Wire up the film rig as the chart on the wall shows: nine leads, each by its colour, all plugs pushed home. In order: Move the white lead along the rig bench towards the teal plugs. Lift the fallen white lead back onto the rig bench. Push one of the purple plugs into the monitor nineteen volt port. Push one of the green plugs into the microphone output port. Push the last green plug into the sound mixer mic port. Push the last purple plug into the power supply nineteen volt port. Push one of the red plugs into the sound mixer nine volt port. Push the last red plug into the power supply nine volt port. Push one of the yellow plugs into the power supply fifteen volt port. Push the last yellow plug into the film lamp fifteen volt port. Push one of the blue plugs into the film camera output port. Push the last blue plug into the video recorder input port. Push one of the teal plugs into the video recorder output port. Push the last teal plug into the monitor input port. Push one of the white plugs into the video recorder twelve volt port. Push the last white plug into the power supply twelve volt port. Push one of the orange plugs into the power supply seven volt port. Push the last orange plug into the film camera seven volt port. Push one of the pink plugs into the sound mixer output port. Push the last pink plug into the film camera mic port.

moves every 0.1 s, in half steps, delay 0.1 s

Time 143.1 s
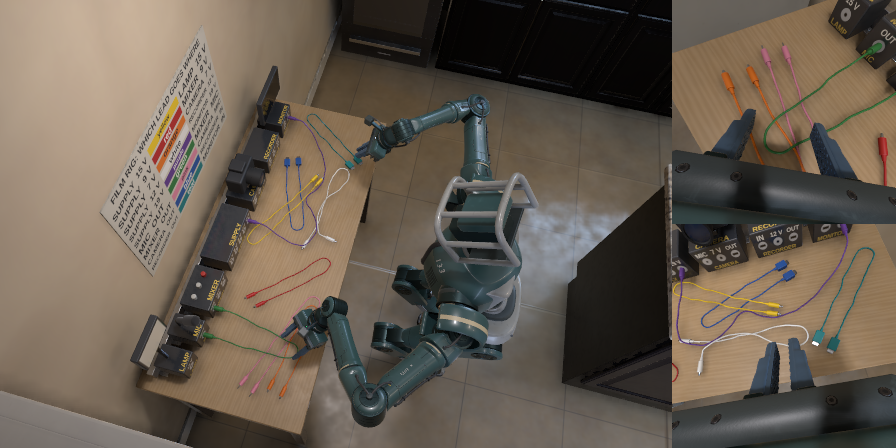C563 R526864507441580515526500597012e623837532 L472895348438571466452500588064e529833296

B530465500
B531464500
B532463500
L500500500 B533463500
B532464501
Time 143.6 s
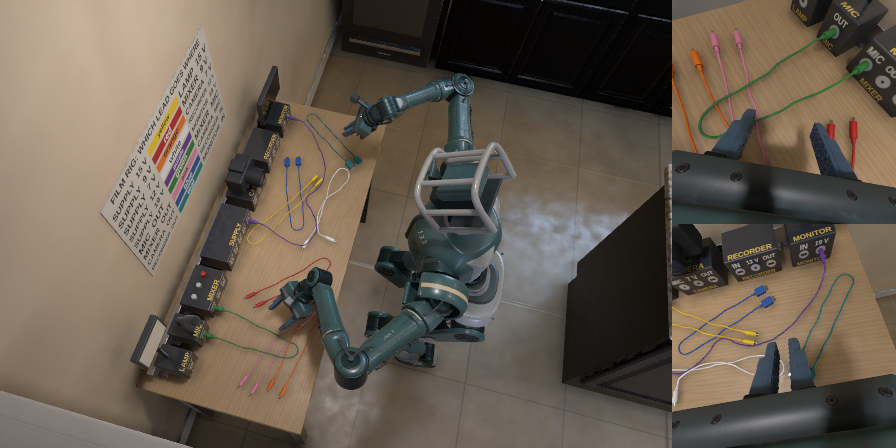C563 R515864529442580515526500597012e612837555 L461895370438571466452500588064e518833319

B530466501
B527468500
B524471500
B521476500
B517481500
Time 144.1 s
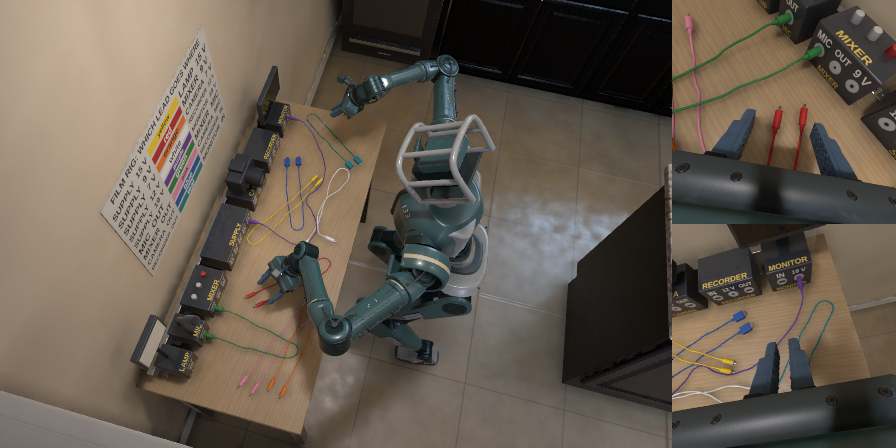C563 R505864548442580515525500597012e601837576 L452895389438571466451500587064e507833339

B513486500
B508491500
hold
hold
hold
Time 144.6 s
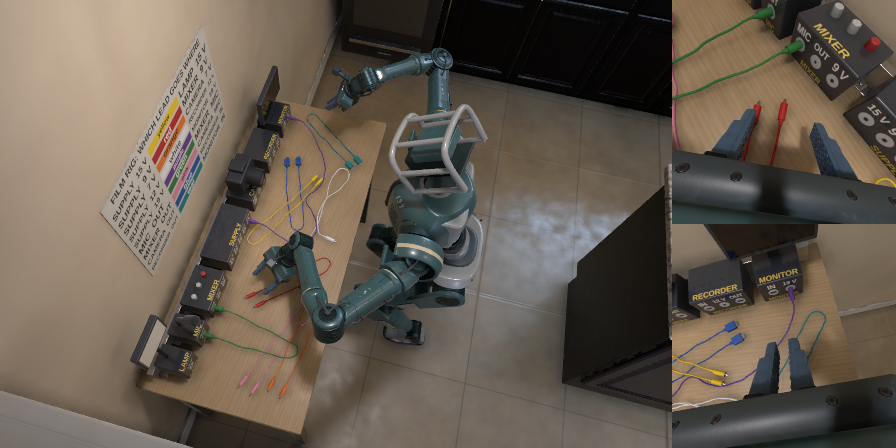C563 R501864556442580515525500597012e597837584 L448895397438571466451500587064e503833347

L489516494500500500462
L476532490
L467546485
L465550484
L471550486
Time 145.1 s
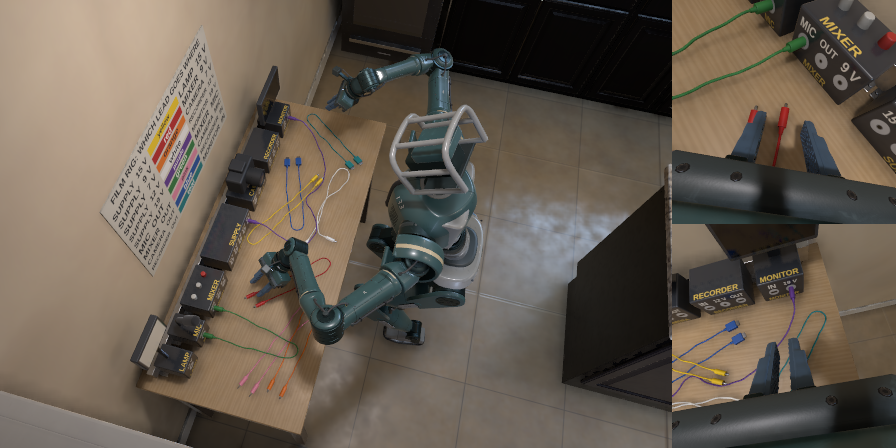C563 R501864556442580515525500597012e597837583 L443902394438571466451500587037e502835348

L478544489
L487536494
L495526496
L498512499
hold
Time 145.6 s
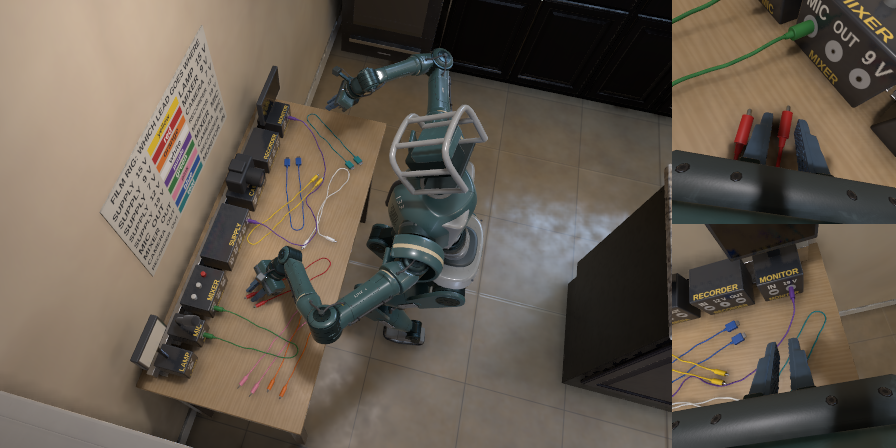C563 R502864556441580515525500597012e597837583 L439911392438570465451500587026e501840349

hold
L498504499501502498473
L498500499e499492502
hold
L497496501
L502474501
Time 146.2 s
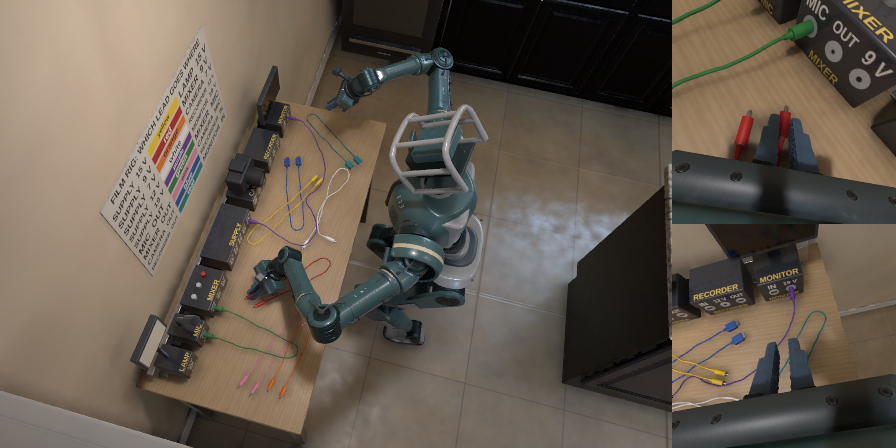C563 R501864556442580515525500597012e597837583 L438911392438571466452500588012e501839349

L500450500502502501500
L500434500500512500500
L500432500500524500500
L499448502500530500500
L498468506499534502500
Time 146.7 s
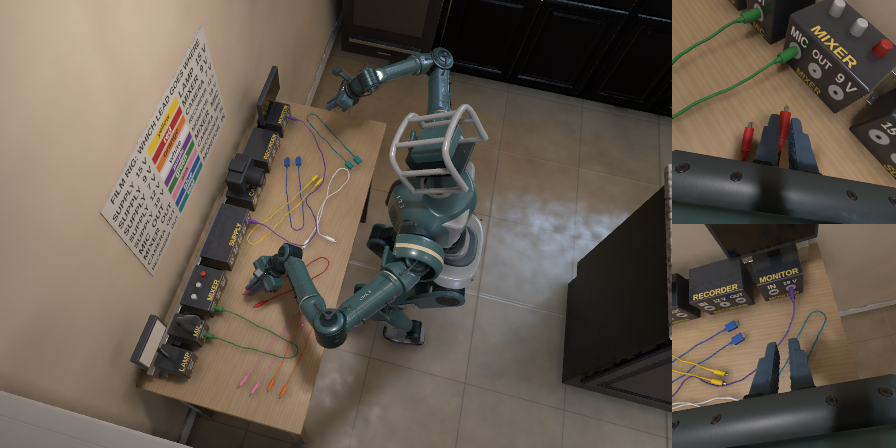C563 R501864556442580515525500597012e597837583 L439900392436571470458500591011e506835344

L498486506499534502500
L499494504500534500500
L499500504500536500500
L496504505500536500500e531504474
L494508504500534500500
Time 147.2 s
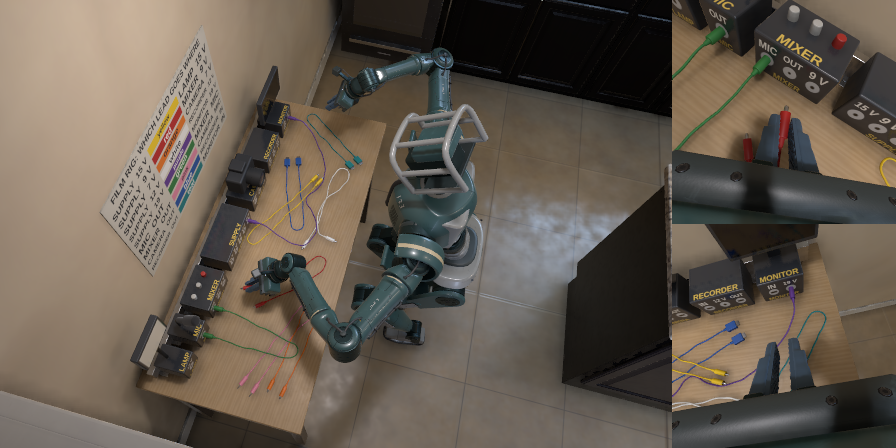C563 R501864556442580515525500597012e597837583 L438894394430571493490500600011e515836335

L489510507500534500500
L480520510500534500500
L468528513500532500500e495514503
L462532513500520500500
L463530511500510500500
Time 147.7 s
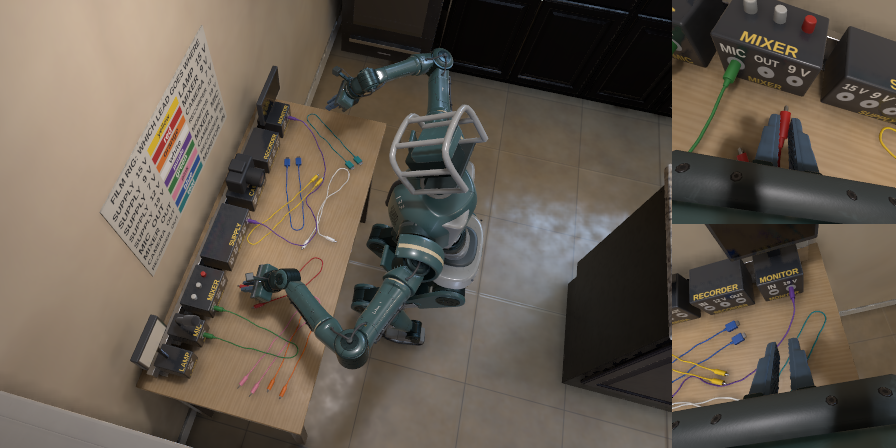C563 R501864556441580515525500597012e597837583 L434898396431571515521500598011e518838332

L477518507
hold
hold
hold
hold
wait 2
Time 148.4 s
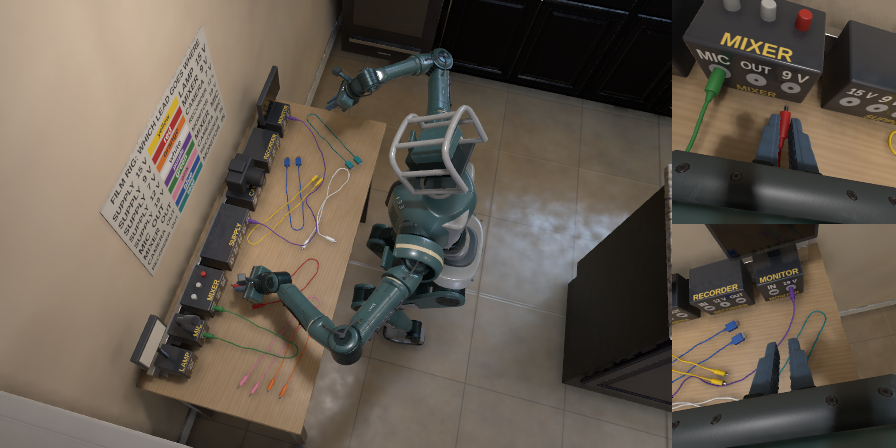C563 R501864556442580515525500597012e597837583 L429903397432571518526500597011e514839335

L499498502
hold
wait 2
L491502501
L482502505
L479502508
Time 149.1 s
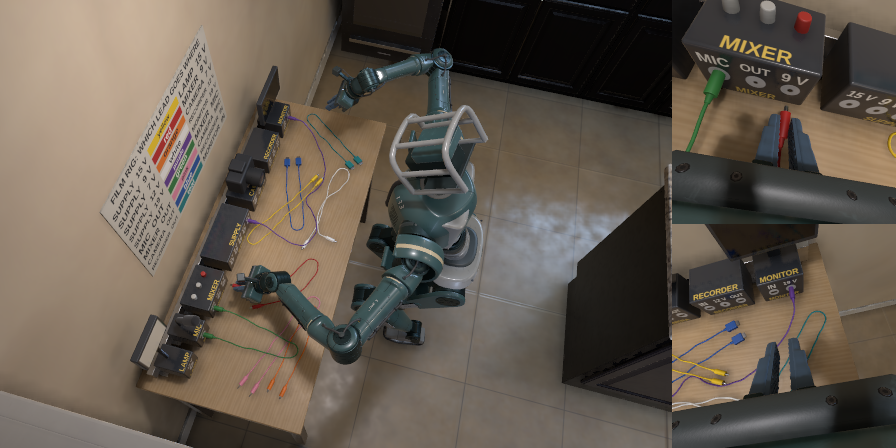C563 R501864556441580515525500597012e597837583 L428902397432571518525500597011e514839336

L479500506
L484500505
L484500503
L484500503
L484500503
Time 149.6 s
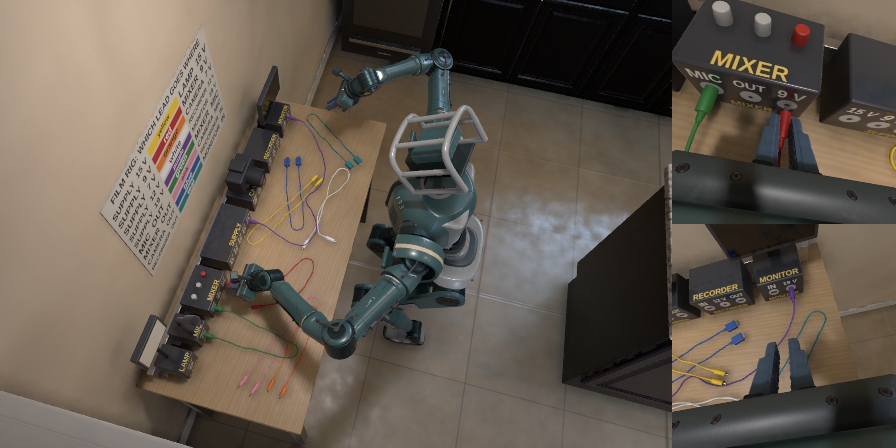C563 R501864556442580515525500597012e597837583 L423903399432571518525500597011e510839339

L489500503
hold
hold
L487500502501500504500
L480500504
L477500505501500504500
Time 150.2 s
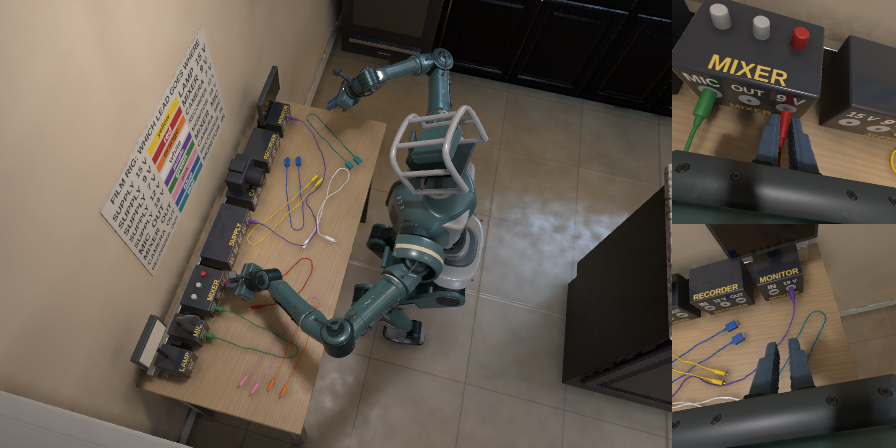C563 R502864556441580515525500597012e597837583 L422903399432571518526500597011e509838340

L475500506
L480498504501500504500
L480498504
hold
hold
L487500502
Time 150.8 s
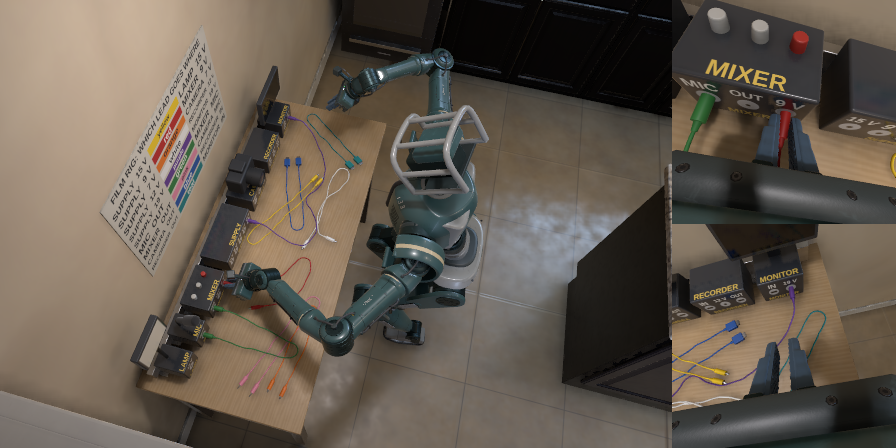C563 R502864556441580515525500597012e597837583 L420903400432571518526500597011e508838341

L491500501501500503500
L498500499
L503500499500500500500
hold
hold
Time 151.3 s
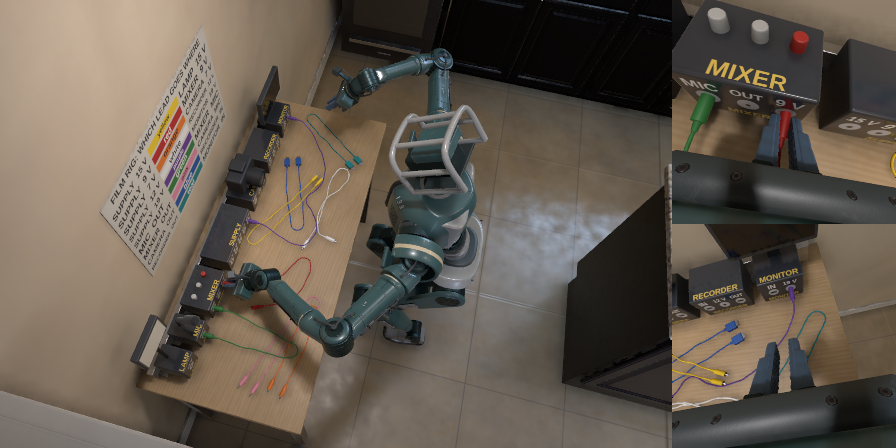C563 R501864556442580515526500597012e597837583 L420903400432571518526500597011e509839340

L503500499500500500513
hold
hold
hold
L504496499
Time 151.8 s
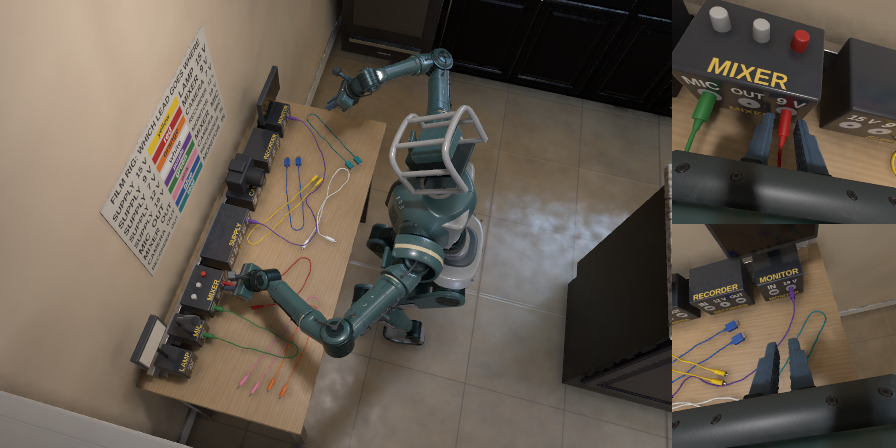C563 R501864556442580515525500597012e597837583 L421903399432571518526500597024e509839340

L518482495
L537466489500496500500e530490474
L556458483500486500500e538492468
L569462481500476500500e540494469
L566476479500468500500
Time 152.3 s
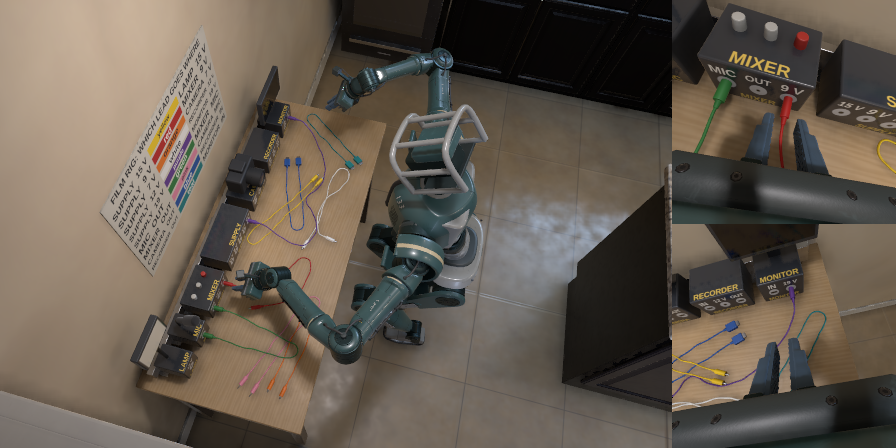C563 R501864556441580515525500597012e597837583 L428897397431571515521500598024e514837335

L557488481500464500540
L549496484501464498500
L547500486501464498500
L542504486500464500500
L542506486500464500500
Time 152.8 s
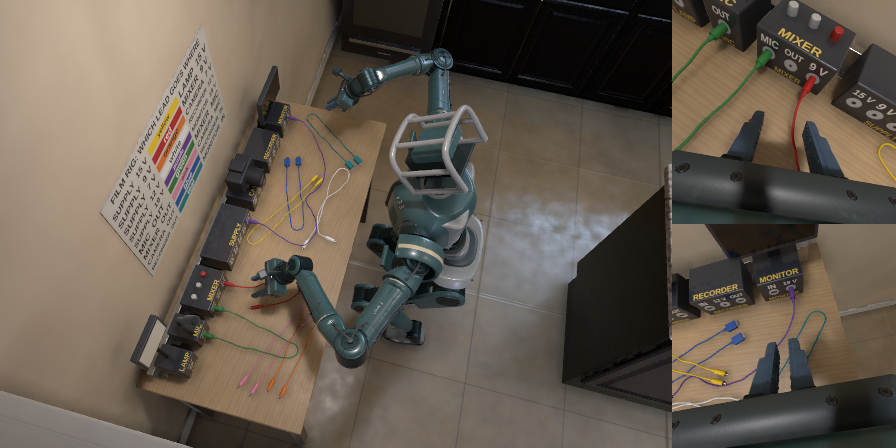C563 R501864556442580515525500597012e597837583 L444893392430571491487500599050e518838332

L542506488500464500500
L540506488500464500500
L535506488498468499500
L530504491498474499500
L518502495500484500500
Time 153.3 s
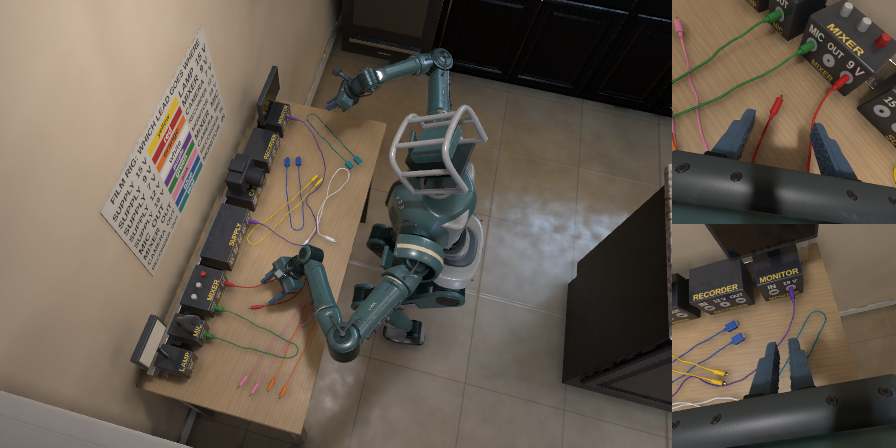C563 R501864556442580515525500597012e597837583 L455894389436570470458500591064e513837336

hold
hold
hold
L487512494501510498462e512500489
L473526485500522500500e526506479
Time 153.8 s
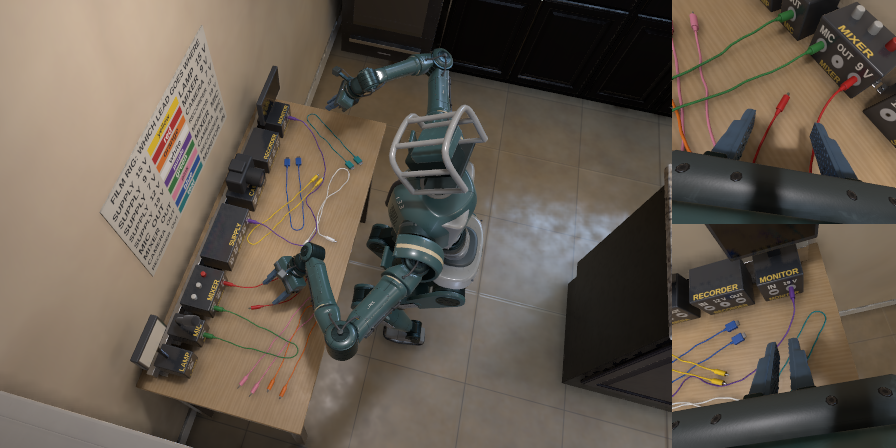C563 R501864556442580515525500597012e597837583 L456894389437570468454500589064e512837337

L463536477500530500500
L457542478500532500500
L459546478500530500500
L464548482500526500500
L475544488500518500500
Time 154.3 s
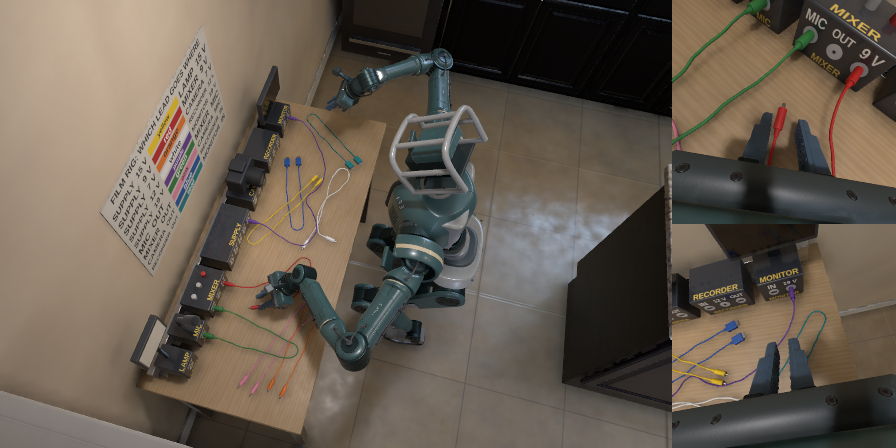C563 R501864556442580515525500597012e597837583 L446905383431571485478500598026e519841331

L487536496
L494520498
hold
L498504499500502500500
hold
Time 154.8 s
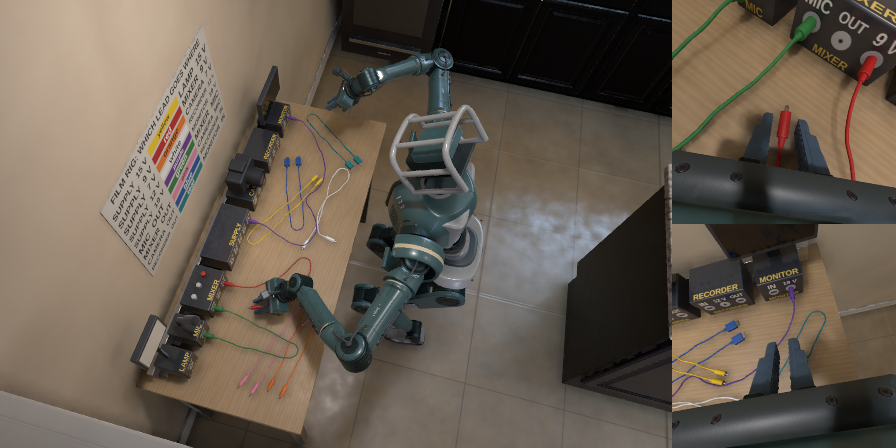C563 R502864556441580515525500597012e597837583 L444911382430571489484500599026e520843331

hold
L498502499500498500473
L500500500
L499498502
L499494502
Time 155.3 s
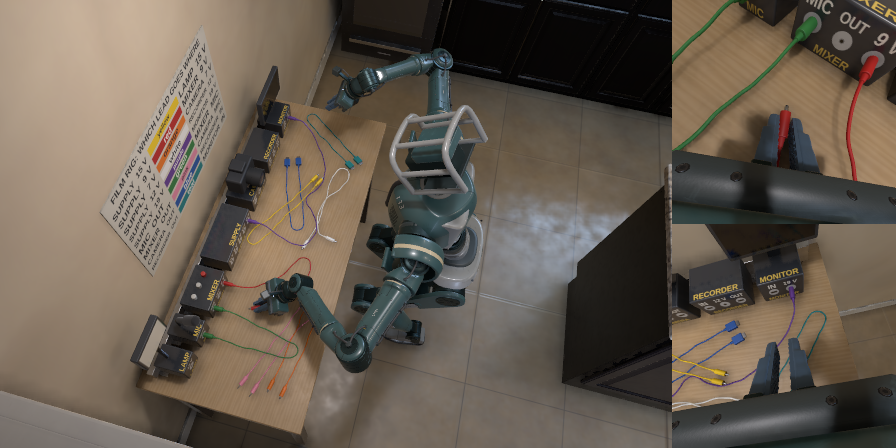C563 R501864556442580515525500597012e597837583 L444911382430571488484501599013e520843331

L499470502502502501500
L502444507
L503426530500508500500
L504426560500516500500
L505448588500526500500
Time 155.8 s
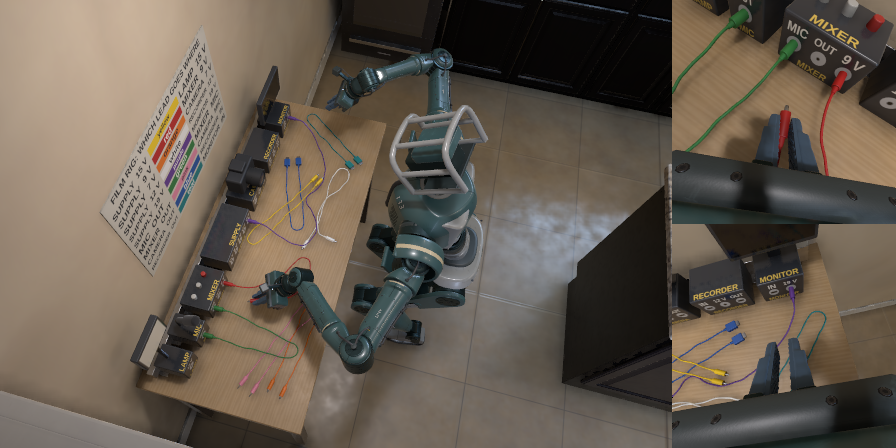C563 R501864556441580515525500597012e597837583 L444899387430571492488500599011e522841330

L506478605500530500500
L505498615500532500500e442480548
L502508616500532500500e440480554
L487518609500530500500e441486559
L472532594500526500500
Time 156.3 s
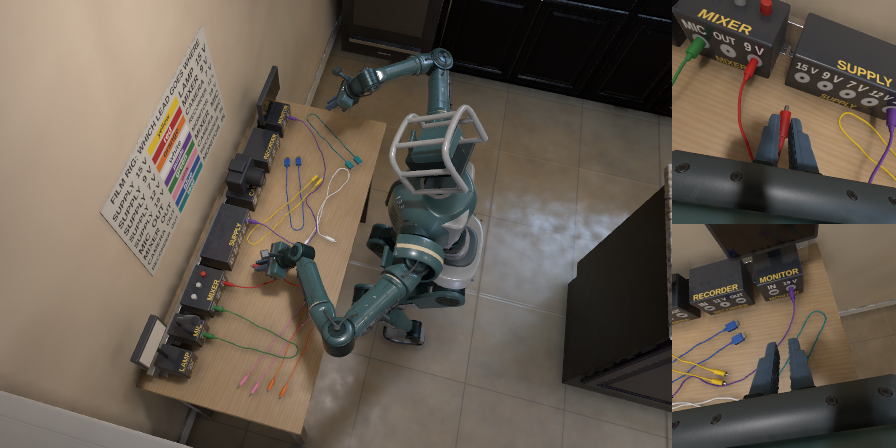C563 R501864556442580515525500597012e597837583 L444895415430571511516500599011e510836340

L461536563500516500500
L460532533
L473520512
hold
hold
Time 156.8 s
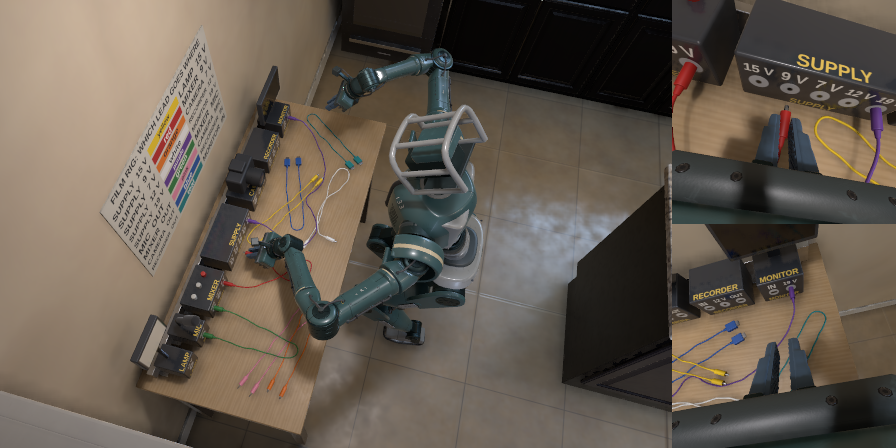C563 R501864556442580515525500597012e597837583 L436902427432571518525500597011e499838351

hold
hold
L491500501
L484500503
L481500506
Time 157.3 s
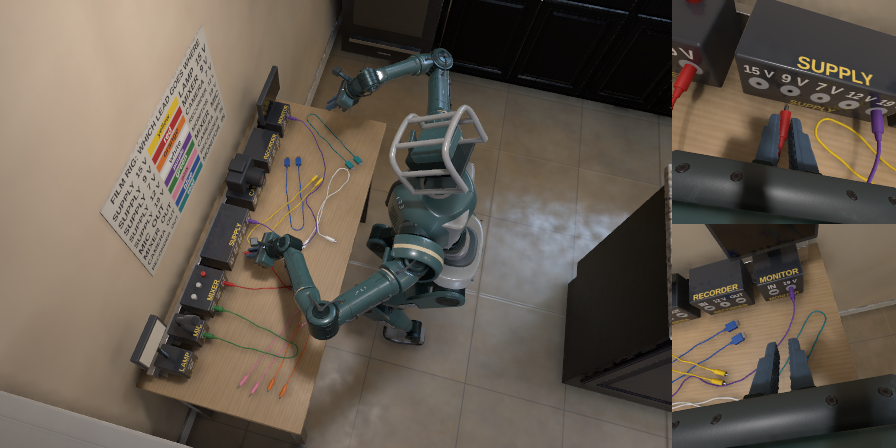C563 R501864556441580515525500597012e597837583 L435902427431571518525500597011e499838351

L481500506
L482500505
L484500503
L486500504
L486500504e495494509
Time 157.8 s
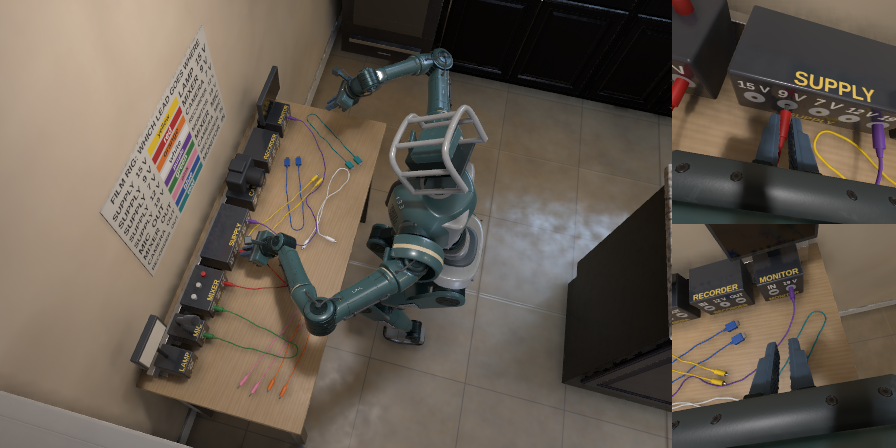C563 R501864556442580515525500597012e597837583 L431902428431571518525500597011e498838354

L484498503e495494509
L480498504501500503500e495498509
L475498505503500505500
L473498506502500507500
L475498505
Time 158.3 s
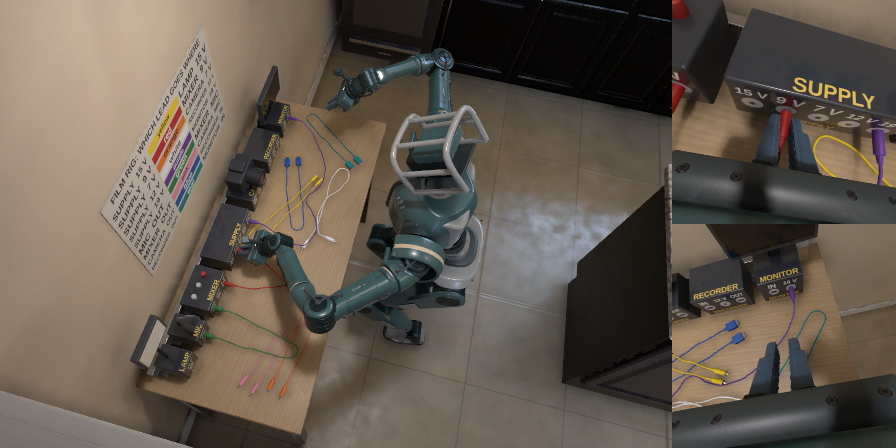C563 R502864556441580515525500597012e597837583 L428903429432571518525500597011e497837356

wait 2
L485498501
L491498501501500503500
L496500499
L503500499500500500500
hold
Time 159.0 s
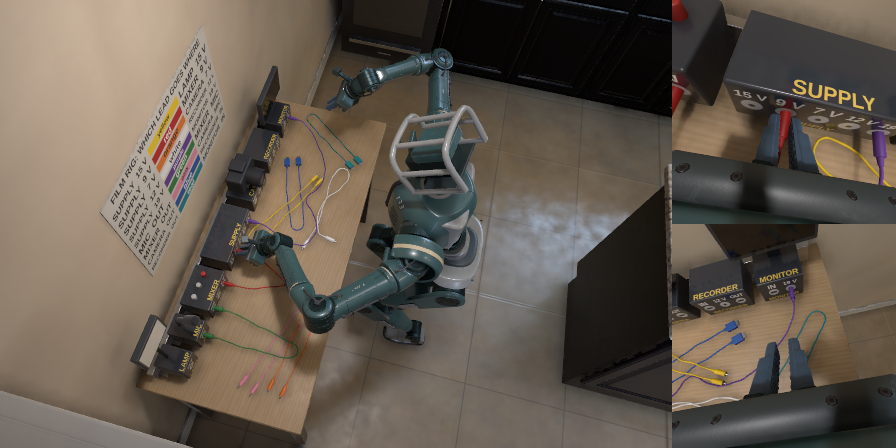C563 R501864556441580515525500597012e597837583 L428903429432571518525500597011e497838355

L503500499
hold
hold
L503500499500498500513
hold
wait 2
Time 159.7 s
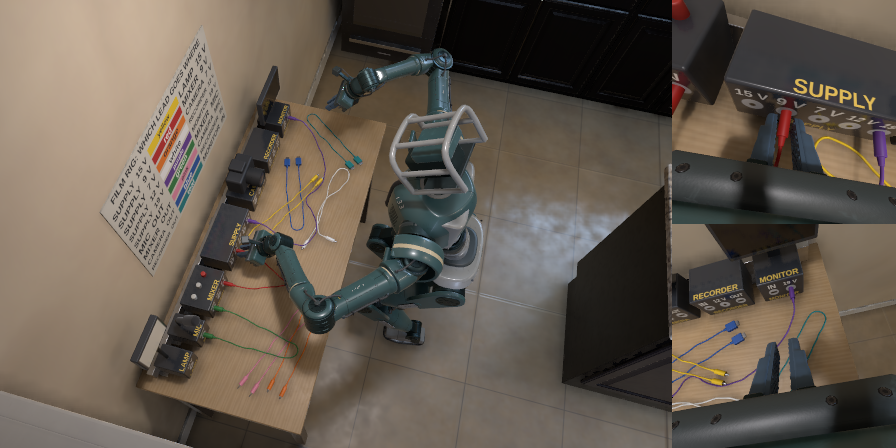C563 R501864556442580515525500597012e597837583 L428903429431570518525500597022e497838355

L511490497500502500500
L529472495
L546458502500508500500
L560456517498520499500e521474473
L559464532498532499500e519474479
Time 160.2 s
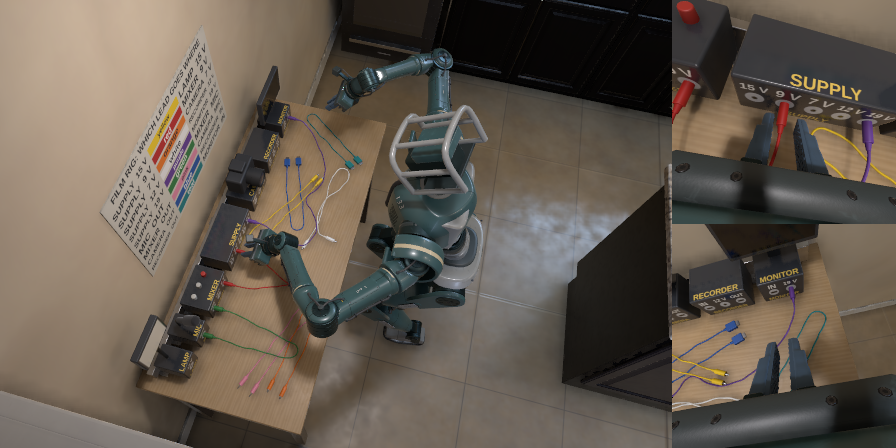C563 R501864556442580515525500597012e597837583 L432899428431570519526500597024e499836352

L549478543500536500500
L537490548500536500540
L532496550500536500500
L529500552500538500500
L528502551500538500500
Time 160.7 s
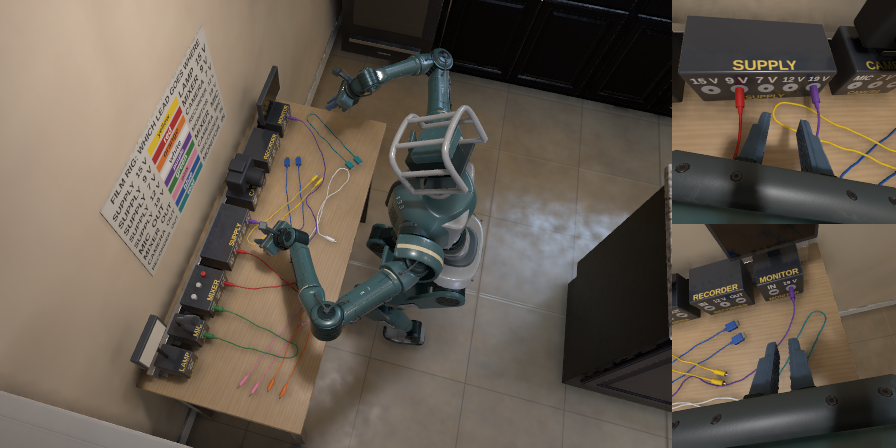C563 R501864556442580515525500597012e597837583 L446892440441571539555500583036e502832349

L526502549500536500500e491488516
L528502549500536500500e489482520
L528502549500536500500
L528504549498538499500
L528504549498538499500
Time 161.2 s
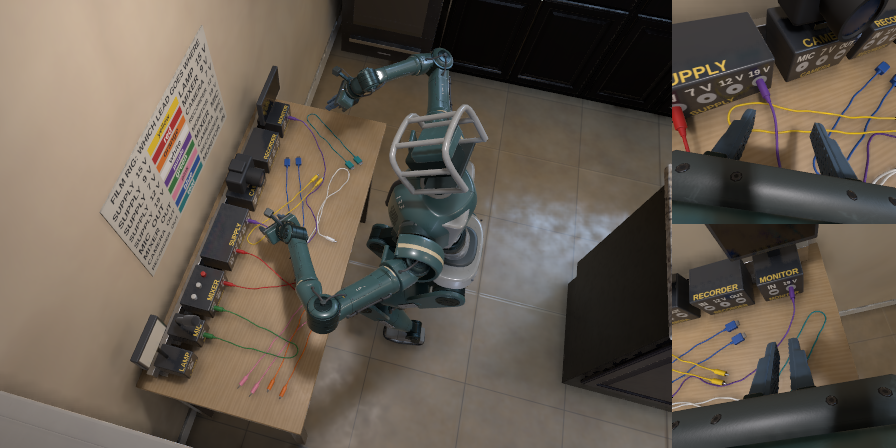C563 R501864556442580515525500597012e597837583 L453892453457571557580500560064e499830354

L529502547500536500500
L529502545500536500500
L529502547500538500500
L531502548500538500500
L531504548500536500500
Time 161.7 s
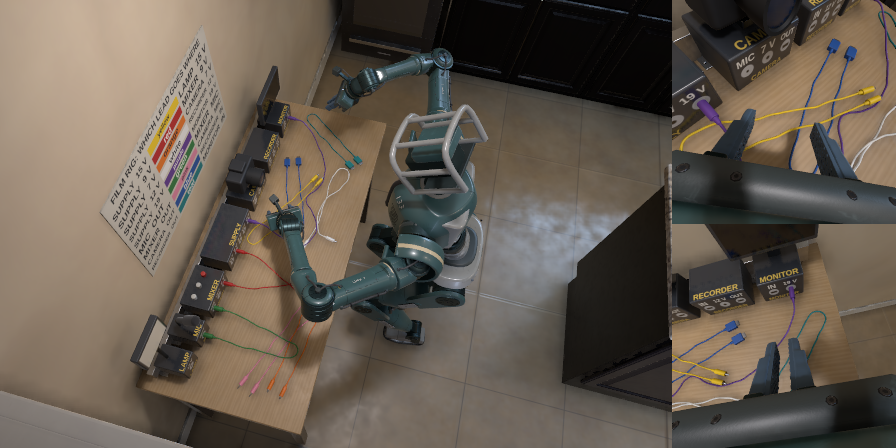C563 R501864556442580515525500597012e597837583 L461893466479571567595500530064e495828361

L529502545500536500500
L529502545500538500500
L529502545500538500500
L531502546500538500500
L532502544502538501500e484522548
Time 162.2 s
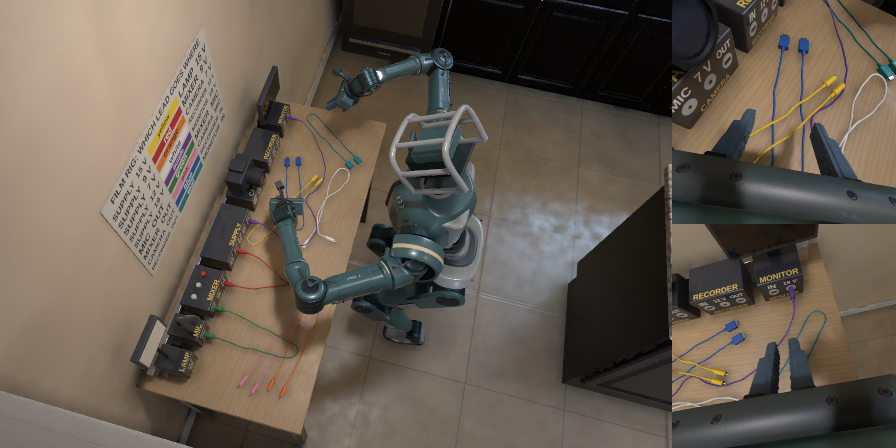C563 R501864556442580515525500597012e597837583 L468894478503571570600500497064e490837370

L530502543502536501500e486518550
L528500543499536502500e486522554
L528500543499536502500
L529504541500536500500
L529502541500536500500
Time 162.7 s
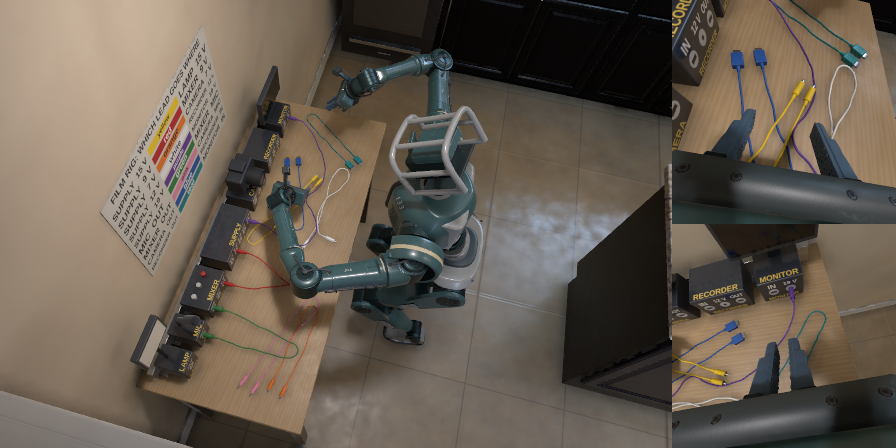C563 R501864556442580515525500597012e597838583 L476894490526571566593500464064e486844383

L527502538500534500500
L524502535500530500500
L515502524500522500500
L507500511
hold
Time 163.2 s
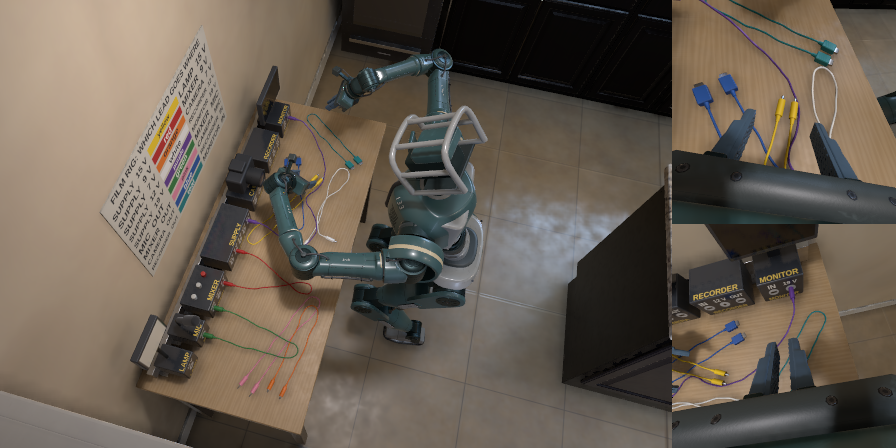C563 R501864556442580515525500597012e597838583 L483895499543571556579500439064e485848398

hold
hold
L500500500
L500504500500500500460
L501526504500500500460
L501550511500500500460
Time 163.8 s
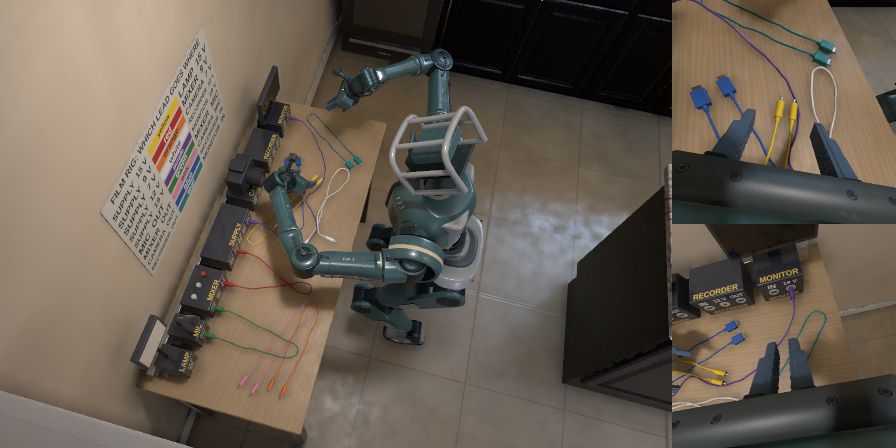C563 R501864556442580515525500597012e597838583 L483895499544571556579500438060e485848399

L502564513500502500463
L505564512
L506552508
L503536505
L501518503
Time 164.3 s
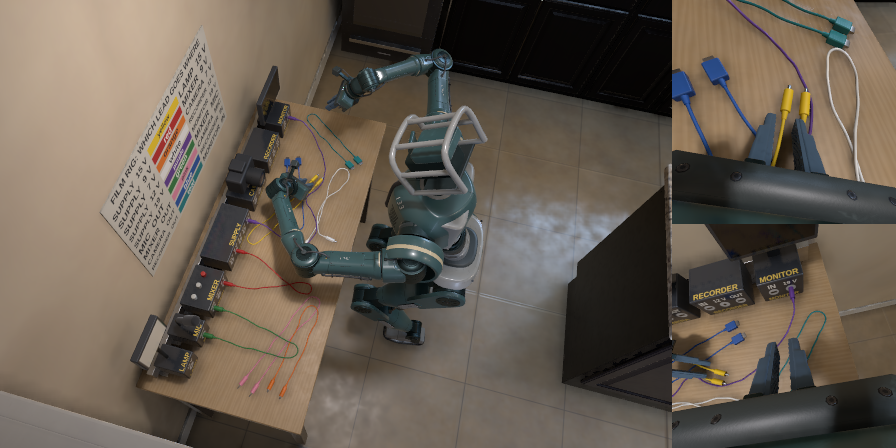C563 R501864556442580515525500597012e597838583 L484910502544571555578500437019e486857403

L499506502
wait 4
L500502500
L500500500500500500481
hold
L499498502
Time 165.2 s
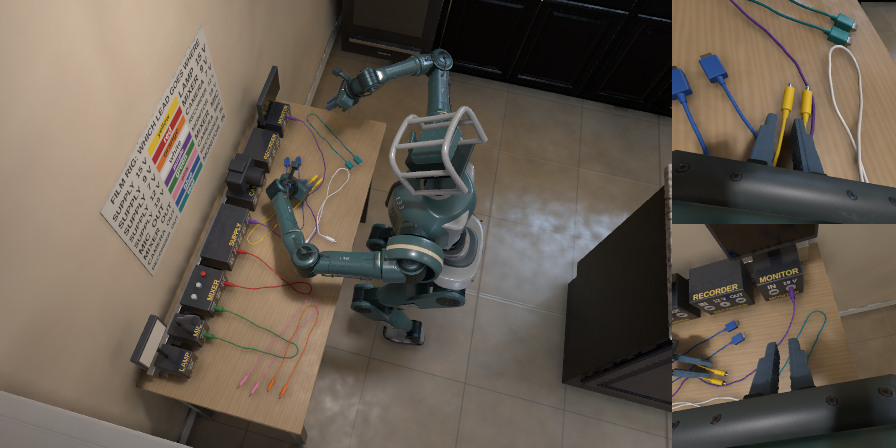C563 R501864556442580515525500597012e597838583 L484911502545571555578499437013e486858403

hold
hold
hold
L500498500
L501486498
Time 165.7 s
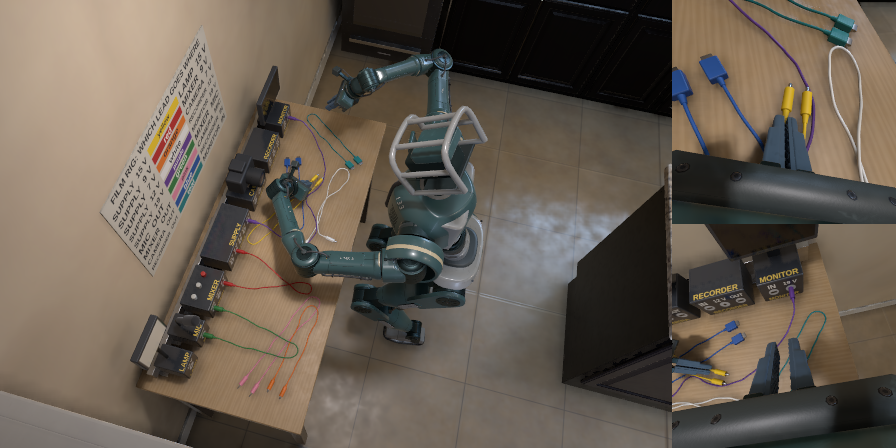C563 R501864556442580515525500597012e597838583 L484911502545570555578500437002e486858403

L500472500
L492468506
L486476512
L482496515
L483514513
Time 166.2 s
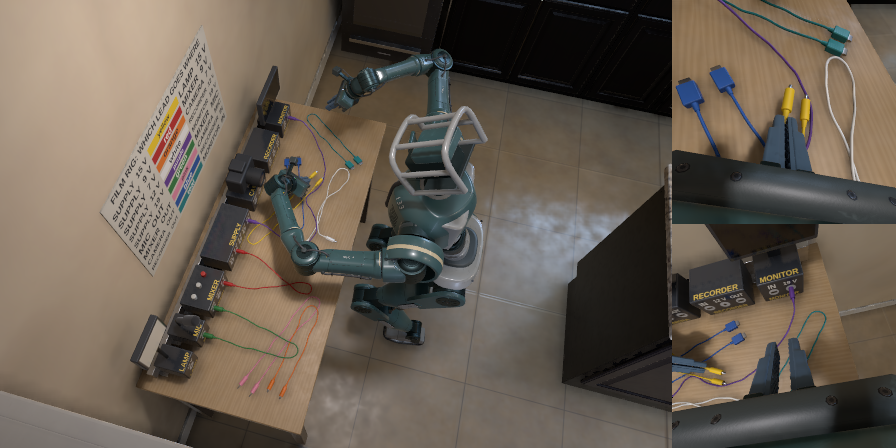C563 R501864556441580515525500597012e597838583 L483905503545571555578500437002e486855404

L491528510
L497532503500500500518
L500522500
hold
hold
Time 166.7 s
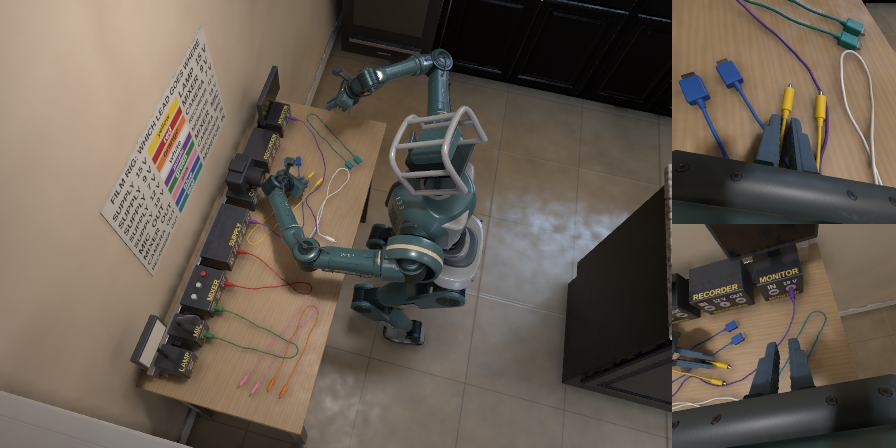C563 R501864556442580515525500597012e597838583 L480910505545570555578500437010e487858408

L500498500
L498482499
L498462499
L497444497
L496440494499500502540
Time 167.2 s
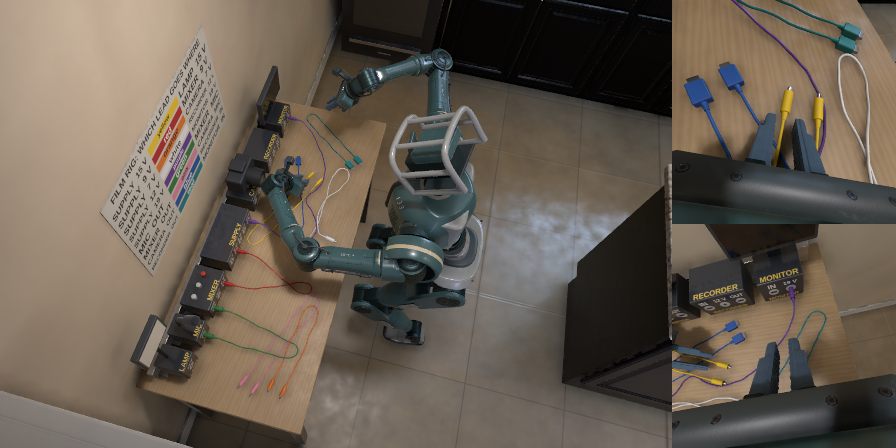C563 R501864556442580515525500597012e597838583 L480907505545570555578500437020e487856408

L496446492500500500540e495464490
L496456492500500500540
L497476497500500500534
L500490500
hold
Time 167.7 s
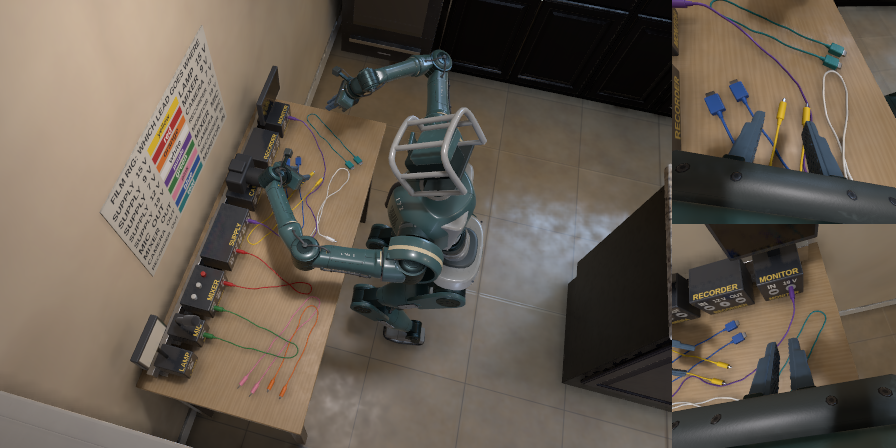C563 R501864556442580515525500597012e597839583 L479894504544571555578500437049e486849405

hold
hold
hold
Re504490501 L507516511500500500462
L517534520
L523548526500502500500
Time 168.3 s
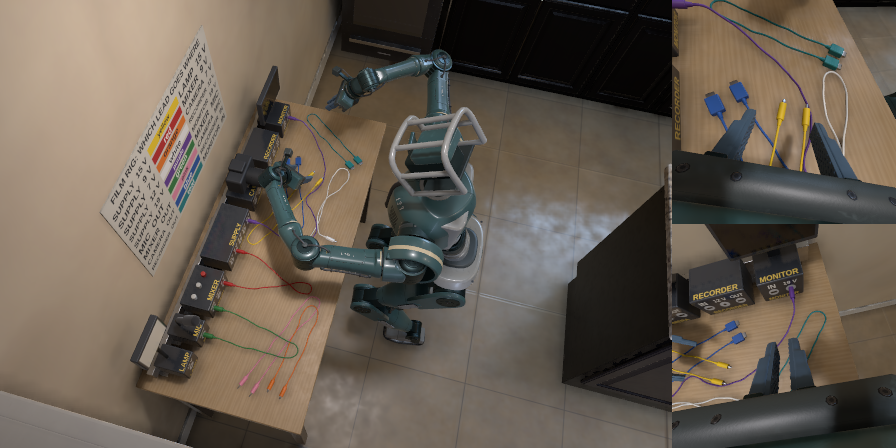C563 R501864556442580515525500597012e597838583 L479895504544571555578500437059e486849406

L522554528
L521548526
L515544520
L509536511
L504526506
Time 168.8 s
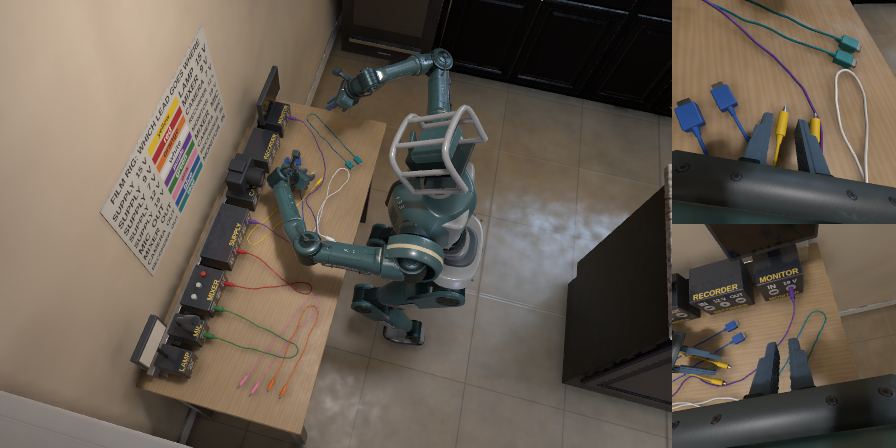C563 R501864556441580515525500597012e597838583 L485908511545571555577500437027e488855412

L501512503
hold
hold
L500502500
L498500499500500500473
hold
